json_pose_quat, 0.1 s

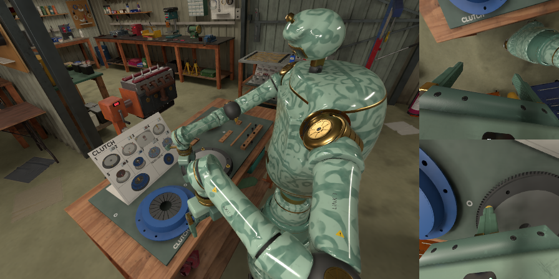R 518 11 64, 0 0 -100, 7 -100 0, 0. L 343 351 207, 0 0 -100, -79 -62 0, 110. Base. Camera 266 664 750, 16 -79 -59, -99 -15 -7
{"right": {"position": [0.518, 0.011, 0.064], "rotation": [0.001, 0.999, 0.036, 0.001], "gripper": 0.000}, "left": {"position": [0.343, 0.351, 0.207], "rotation": [0.001, -0.899, 0.438, 0.003], "gripper": 0.110}, "base": [0.000, 0.000, 0.000]}

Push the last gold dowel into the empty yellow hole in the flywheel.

{"right": {"position": [0.517, 0.010, 0.065], "gripper": 0.040}, "left": {"position": [0.344, 0.351, 0.207]}}
